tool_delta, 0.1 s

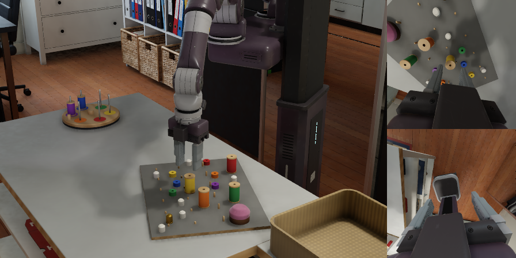R 25 571 2293, 0 100 0, 50 0 86, 94. L -20 693 1395, -1 100 2, -84 -1 55, 42. Base. Camera 789, 0 39 92, 100 1 0

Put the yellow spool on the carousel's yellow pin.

R500500500 L502497514501501500500 B500500500
